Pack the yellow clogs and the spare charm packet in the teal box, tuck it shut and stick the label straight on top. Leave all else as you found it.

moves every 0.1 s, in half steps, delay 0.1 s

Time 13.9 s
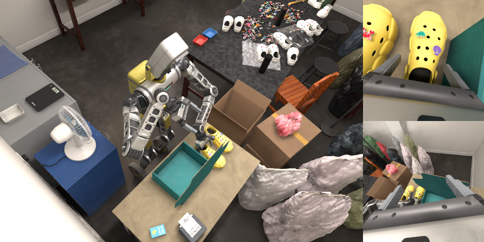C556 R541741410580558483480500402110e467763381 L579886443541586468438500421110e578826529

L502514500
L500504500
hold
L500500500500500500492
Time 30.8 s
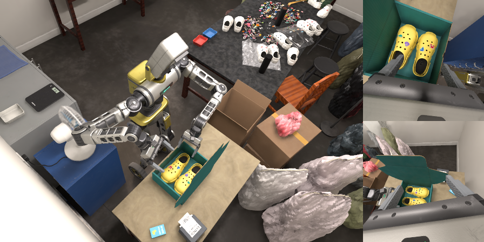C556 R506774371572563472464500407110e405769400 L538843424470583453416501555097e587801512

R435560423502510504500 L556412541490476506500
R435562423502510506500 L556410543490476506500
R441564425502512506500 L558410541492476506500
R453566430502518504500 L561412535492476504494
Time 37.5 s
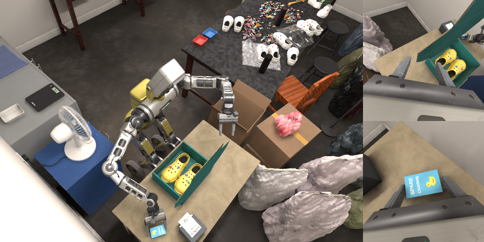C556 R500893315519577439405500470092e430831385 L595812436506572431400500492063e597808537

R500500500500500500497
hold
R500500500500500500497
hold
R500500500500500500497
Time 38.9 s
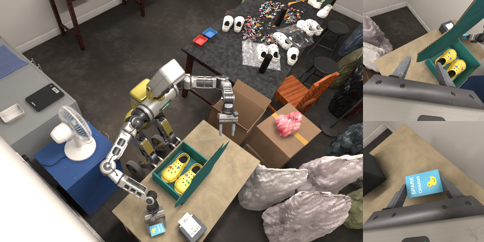C556 R499885319523577440406500465083e424825387 L595812436506572431400500492063e597808537

R492442544500446500500
R492444544500444500500
R492446546500444500500
R494448550502446500500
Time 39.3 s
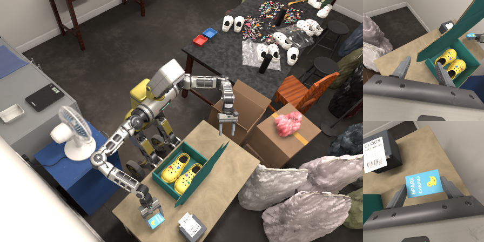C556 R497874328541577451424499435083e415817392 L595812436505572431400500492063e597808537

R503450558500452500500
R515454569500462500500
R526462581502472500500
R538466590500480500500
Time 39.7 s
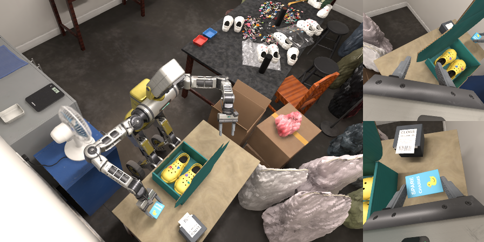C556 R498863341556577468451500413083e408811397 L595812436506572431400500492063e597808537

R546472596500486500500
R548476596500490500500
R552482594
R556488593
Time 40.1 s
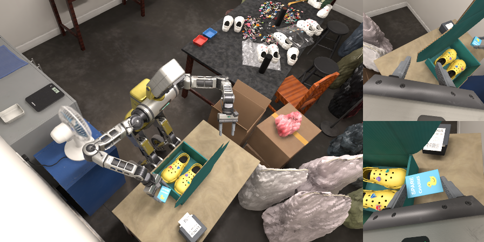C556 R509856364559577475462499407083e408811397 L595812436506572431400500492063e597808537

R558494593502502500500
R558498591502506500500
R553498578500506498500
R545498566500506498500e570536463
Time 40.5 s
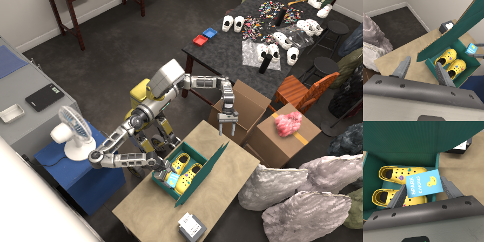C556 R521855382558577474460500408083e417818390 L595812436506572431400500492063e597808537

R530498545e555526476
R519498527e539518488
R507502514
hold
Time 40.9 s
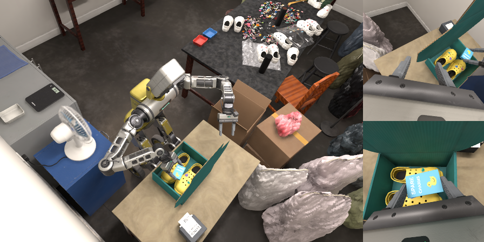C556 R528854393558577473458500409083e429825385 L595812436506572431400500492063e597808537

hold
hold
R502516500500502500500
R502532504
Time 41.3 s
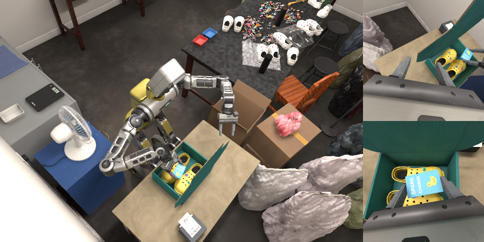C556 R528854393558576473458500409083e429825384 L595813436506572431400500492063e597808537

R502546506
R504554506
R504552506
R502542504
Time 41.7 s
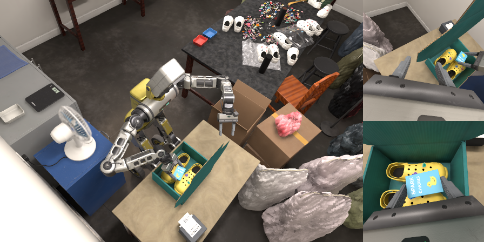C556 R529865395558577472457500410083e430828385 L595812436506572431400500492063e597808537

R500526502
R500514500
R500506500
hold
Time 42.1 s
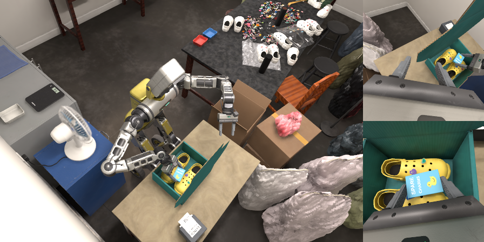C556 R529871395558577472457500410083e430830385 L595812436506572431400500492063e597808537

hold
R500500500500500500512
hold
hold
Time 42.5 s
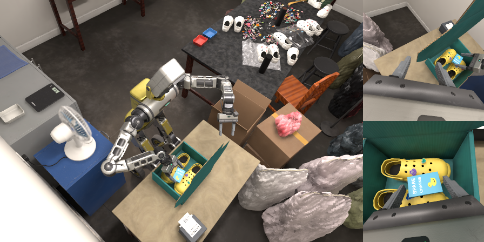C556 R529871395558577472457500410095e430830385 L595812436506572431400500492063e597808537

hold
R500494500
R494472498
R486446493500500500497
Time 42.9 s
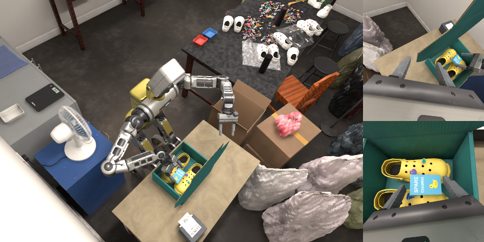C556 R529869395558577472457500410095e430830385 L595813436506572431400500492063e597808537

R481424485500498500500 L500502502
R475412475500494500490
R472416457500486500500 L500500500500498500500
R469424441500480498490 L498500500
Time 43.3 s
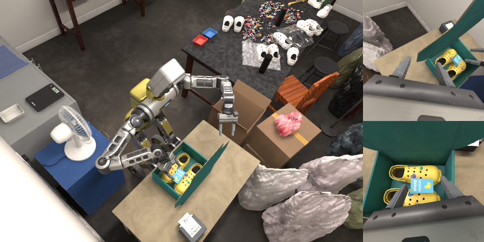C556 R524852391559576474460500408084e424822387 L595813436506572431400500492063e597808538

R467430432500478496500
R467432430500476496493e461476526 L500502502
R471432427498476496500e481492515
R475436425498476496496e500502498
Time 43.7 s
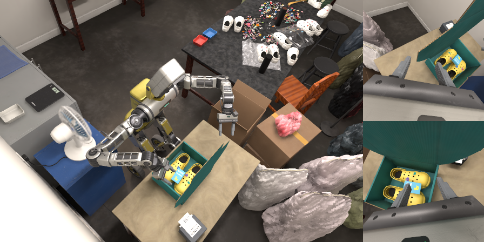C556 R517836375565575485476501403067e413814393 L595813437506572431400500491063e597808538

R481440421500476496500
R490442417500476498500
R498448414498478498500
R504452414498480498500
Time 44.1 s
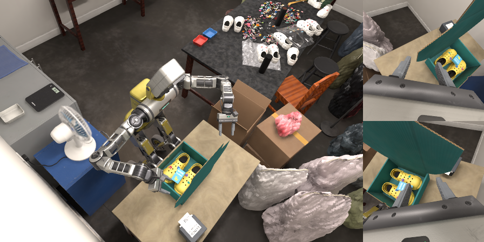C556 R513821355569573498497501400063e422818388 L595813437506572431400500491063e597808538

R503460424498484500500e582506464
R505468440498488500500e569494473
R504478458498492500500e551492482
R503488474500496500500
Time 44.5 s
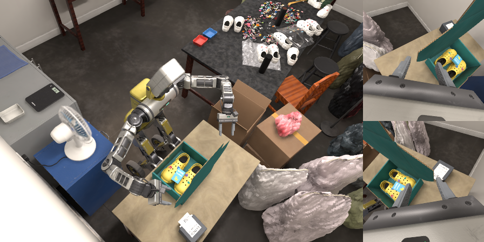C556 R513814342570572505507501400063e434818382 L595813437506572431400500491063e597808538

hold
R500500496498500502500
R500500498
R502500500500500500500
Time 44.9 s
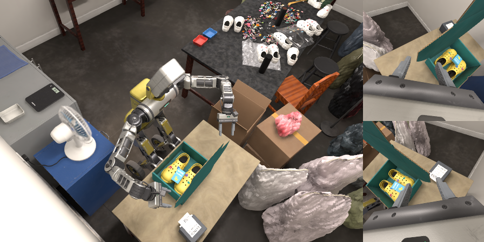C556 R514813340569572506508500400063e439817381 L595813437506572431400500491063e597808538

hold
hold
hold
R516518501500500500497 L501516484500500500497
R534536502 L503532468500500500492
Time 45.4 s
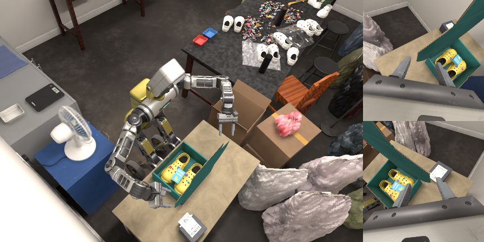C556 R514813340569572506508500400063e439817381 L595813436506572431400500491063e597808538

R548552504500500500494 L506548454
R552554506500502500481 L506552450500500500489
R538542508500504500500 L502544460500498500500
R518526509498506500489 L495530476500494500488
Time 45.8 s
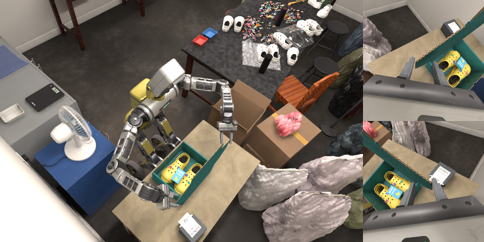C556 R524824341569572505507500400041e441821380 L596824426506572431400500491044e597812531

R497512516500512500500 L486514493500490498500
R489508528502518500492 L476506505500486500492
R484506535500524500500 L467504511498480500500
R484506543500528500490 L460504510500476500492
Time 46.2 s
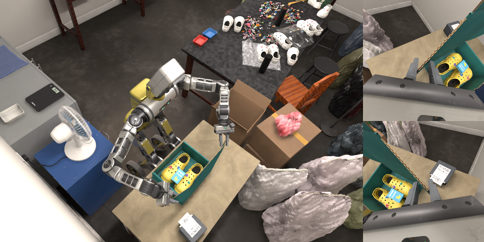C556 R522826346569572495493500400024e431821383 L592826427515572432402500479025e597812530

R488502552500530500500 L452504506502474500500
R490504550500532500525 L452504504502470500492
R503504564500528500500 L450502498500470500500
R513502573500522502500 L456502492500470500494
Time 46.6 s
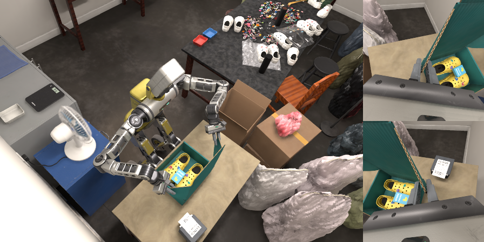C556 R520827356567572481473500404033e423819387 L583826428527572436408500462012e596810527

R515498563500514500500 L460502488500478500500
R518498553500506500512 L470504491502484500500
R526496555500494500500 L478504491502490500500
R529496557500482498505 L486502491502494500495
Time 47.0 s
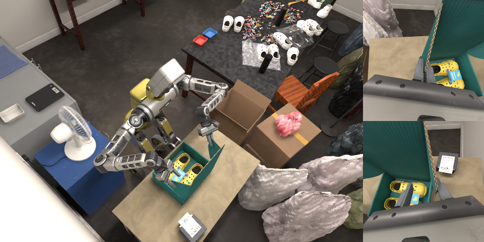C556 R524826370565572475465500406055e423818387 L575826426535572440414500449004e593806518

R520492543496472496500 L492500496
R499490516490462494500
R467486481486452493500
R442482453482446493500
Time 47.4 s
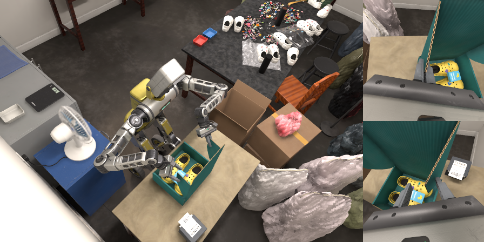C556 R526825376571569488488495401060e424819387 L574827425537572441415500447002e592805516

R431480435480444491500
R431484425480446489497
R438490417480450489500
R450494412482456489500
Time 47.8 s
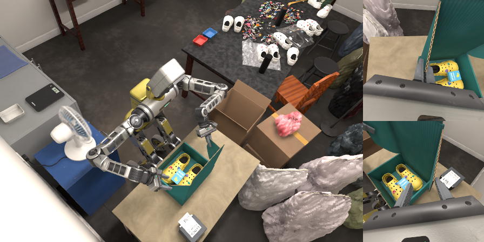C556 R511821361577564509527481406057e413814393 L574827425537572441415500447002e592805516

R484496413482460489500 L500500500500500500500
R522498417480462489500e617534443 Le500500502
R555500440480460491500e632516450
R573496473480456491503
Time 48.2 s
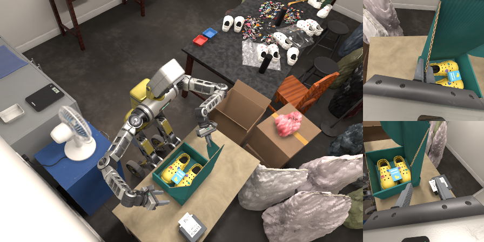C556 R510820342577559524551466421057e429820384 L573827425537572441415500447002e592805516

R578494507482456491500
R575492535482456493506
R566492553484460493500
R555488565488466493516 L498500500500500500518
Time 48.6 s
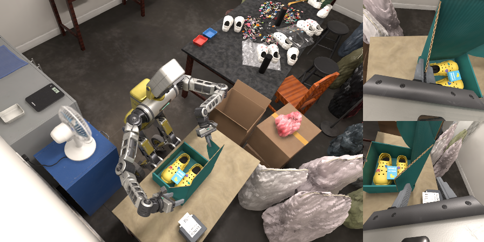C556 R526819346570558542571453448066e453818379 L574827425537572441415500447002e592805516

R543490566492472496500
R537492566494478498508 L500498500500500500510
R530494555498484498500 L494498496500502500500
R520496541500490498500 L482498489500506500517
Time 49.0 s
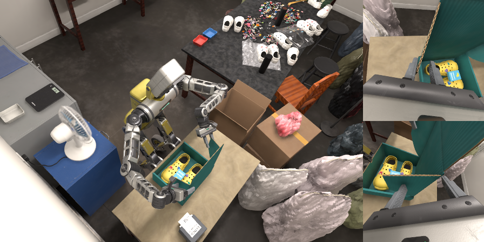C556 R535817359562559552578448466090e460819379 L573827425537572441415500447029e592805516

R511498523 L469498481500514500500
R504500508 L461498476500518500511
L459500476498526500500
L461500478496534498504
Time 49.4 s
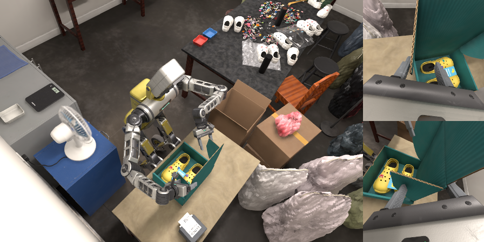C556 R537816364560559554579448468090e460820379 L566826421530572437410500457058e590805513

L471502483496534498500
L478502489496526500500
L486502495496516500500
L494500498498508500500
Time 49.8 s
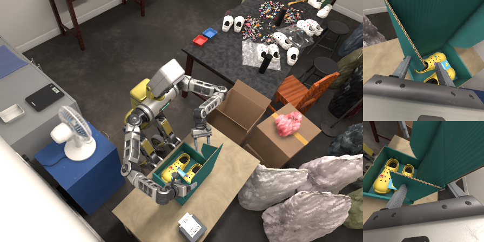C556 R537816364560559554579448468090e460820379 L561826418517570430403500477062e591808513

hold
hold
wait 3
R485510513 L483508515498514500500
R471522531 L467514531496530500503
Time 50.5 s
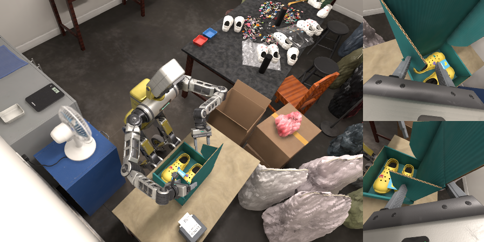C556 R537816364560559554579448468090e460820379 L560826418515569429402500479062e591809513

R458532542502498500500 L456524540496540500500
R450542548 L454534546496542500500
R448552548 L458544546498540502500
R450558544 L462550542500534502500
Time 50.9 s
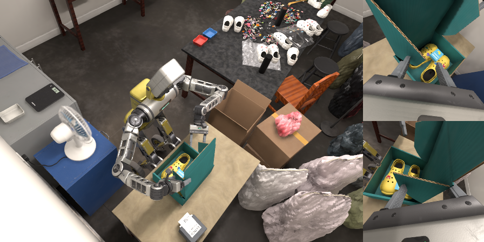C556 R528823372560559554579448468090e445826380 L552832426496567426400500506065e595816523

R456566536 L464558538500528500500
R461572530 L466566537500522500500
R465576522 L473572531502514500500e501536528
R471574513 L479574527502508500500
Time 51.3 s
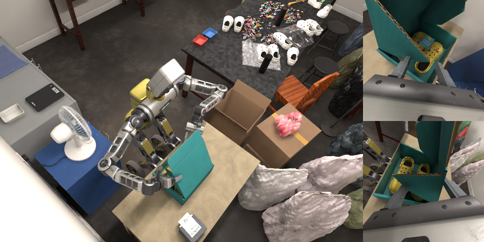C556 R518837380560558554579448468090e426825386 L544844435480567428404500527065e596825531

R476566501 L487568525
R482552493 L499554524500500502492
R488530493 L515516529495498512500
L528478537493494526489
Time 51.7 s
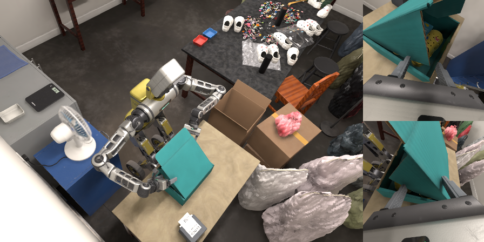C556 R513851382560558555579448469090e419820389 L541859441477567429405499530061e596833538

L532454543494490546500
L530444543497484562500
L518442535505480574500
L505442526510478583500e486496553
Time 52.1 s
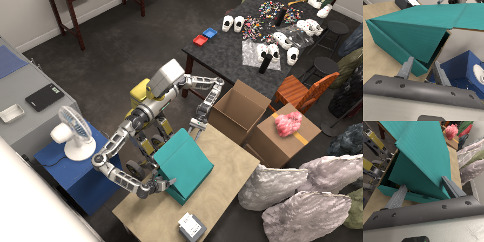C556 R512852381560559555579448469090e418820389 L548850450463554424408469523050e594833558

L499444518514478587500
L497446516516478587496
L494452510522482587500
L488456503526488587495
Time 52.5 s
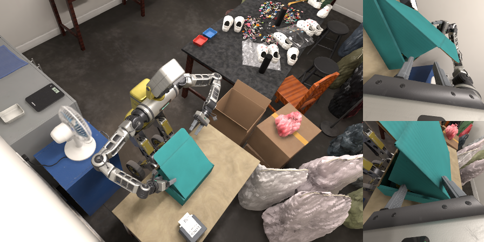C556 R512852381560559555580448469090e418820389 L548837456447530421450413500046e591834569

L482462497530494585500
L480466493532496584496
L480470491531498577500
L484476491527500567500
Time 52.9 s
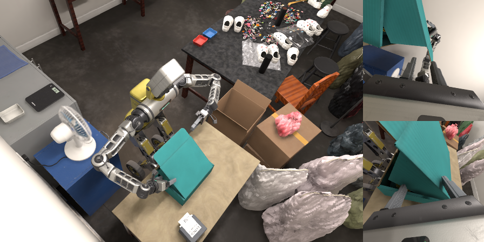C556 R512852381560559555580448469090e418820389 L545829455438513422506402479037e591836567

L490484494520500549500
L494490496511500529500
L496494498505500512500
L498498500
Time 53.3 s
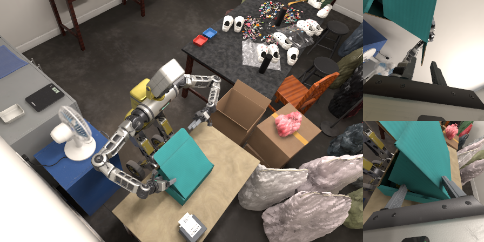C556 R512852381560559554580448469090e418820389 L542825454436501423542416464037e591839565

hold
L500500500498500500500
hold
hold
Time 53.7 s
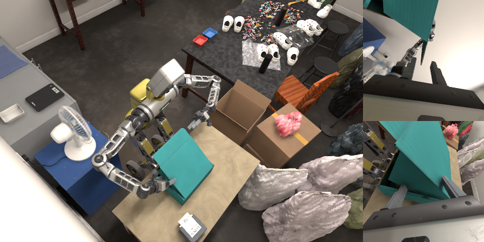C556 R512852381560559554580448469090e418820389 L542825453436500423543417464037e591839565

hold
L489500487500500500495
L475500475500500500489
L464498464
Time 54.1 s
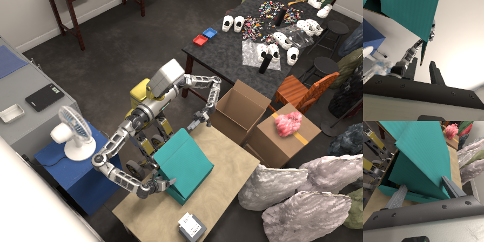C556 R512852381560559554580448469090e418820389 L540825452436500423543417464025e591839564

L460498460502500500500
L467500467
L481500479500500500474
L492500492
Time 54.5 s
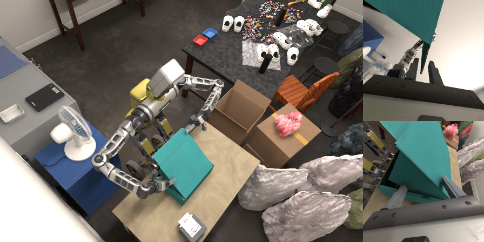C556 R512852381560559555580448469090e418820389 L533824444436500423543418463012e595836553

hold
L498500498
L498502498500500498500
L496506500491500488500
L494514502479500475500
L494520504470500463500
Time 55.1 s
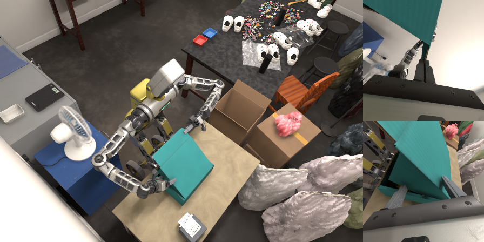C556 R512852381560559554580448469090e418820389 L532825444436500423540415466002e595836552

L494524504464500454500
L496526502460500450500
L496528500458500448500
L498528498456500448500
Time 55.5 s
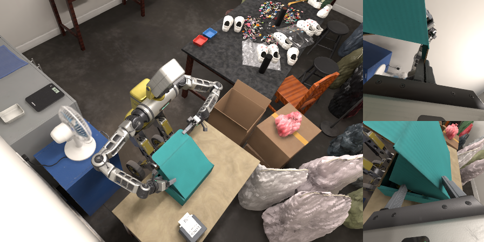C556 R512852381560559555580448469090e418820389 L531829445436500423512401490002e593842553

L502528498456500448500
L504526496458500448500
L506524494458500448500
L508524492458500448500
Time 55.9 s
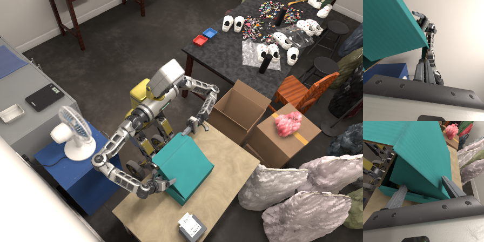C556 R512852381560559555580448469090e418820389 L531835445436500423475406521002e588852553

L508522490458500448500
L511520488458500448500
L513520487458500450500
L513518487460500450500
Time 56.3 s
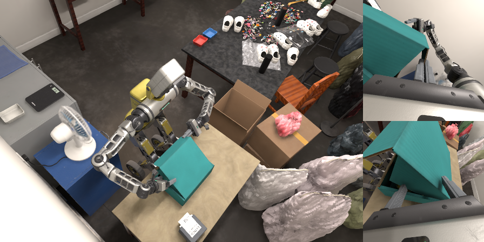C556 R512852381560559555580448469090e418820389 L533840443436500423444432547002e584860553

R498500498 L513520489460498452500
R487494483 L504530494466500458500
R472488465 L496542502472500465500
R464486450504504500500 L492548506477498471500
